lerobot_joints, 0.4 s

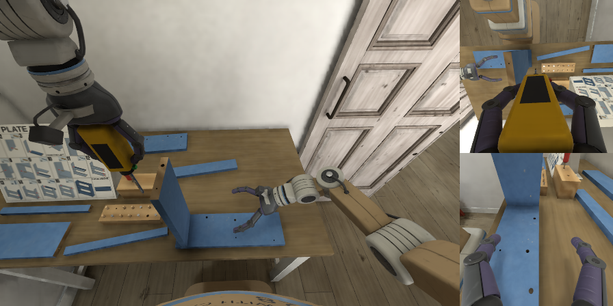R joints 29 15 -29 61 -71 -5 90, 373 -34 70, 1 85 -53, 100 -1 1, 122, tips 0 -69 146, 0 69 146. L joints 132 27 -102 111 -84 38 83, 331 200 401, -3 0 -100, 0 100 0, 35, tips 0 26 145, 0 -26 146. Torso joints 606. Base. Camera 95 -2 674, 66 -2 -75, -4 -100 0
{"right_j1.pos": 28.7, "right_j2.pos": 14.7, "right_j3.pos": -29.0, "right_j4.pos": 61.2, "right_j5.pos": -70.6, "right_j6.pos": -5.5, "right_j7.pos": 90.0, "right_grip.pos": 96, "right_thumb_x.pos": 0.0, "right_thumb_y.pos": -69.4, "right_thumb_z.pos": 145.5, "right_index_x.pos": 0.0, "right_index_y.pos": 68.7, "right_index_z.pos": 146.3, "left_j1.pos": 131.5, "left_j2.pos": 26.5, "left_j3.pos": -102.0, "left_j4.pos": 111.4, "left_j5.pos": -83.5, "left_j6.pos": 37.9, "left_j7.pos": 83.2, "left_grip.pos": 27, "left_thumb_x.pos": 0.0, "left_thumb_y.pos": 25.5, "left_thumb_z.pos": 144.9, "left_index_x.pos": 0.0, "left_index_y.pos": -25.6, "left_index_z.pos": 145.8, "t1.pos": 606.3, "forward.pos": 0.0, "left.pos": 0.0, "turn_left.pos": 0.0}

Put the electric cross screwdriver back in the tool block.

{"right_j1.pos": 28.8, "right_j2.pos": 14.6, "right_j3.pos": -29.0, "right_j4.pos": 60.9, "right_j5.pos": -70.5, "right_j6.pos": -5.4, "right_j7.pos": 89.9, "right_grip.pos": 96, "right_thumb_x.pos": 0.0, "right_thumb_y.pos": -70.0, "right_thumb_z.pos": 145.5, "right_index_x.pos": 0.0, "right_index_y.pos": 69.2, "right_index_z.pos": 146.2, "left_j1.pos": 129.1, "left_j2.pos": 25.4, "left_j3.pos": -115.2, "left_j4.pos": 102.6, "left_j5.pos": -75.2, "left_j6.pos": 33.5, "left_j7.pos": 100.1, "left_grip.pos": 16, "left_thumb_x.pos": 0.0, "left_thumb_y.pos": -12.0, "left_thumb_z.pos": 126.1, "left_index_x.pos": 0.0, "left_index_y.pos": 26.0, "left_index_z.pos": 114.5, "t1.pos": 606.6, "forward.pos": 0.0, "left.pos": 0.0, "turn_left.pos": 0.0}
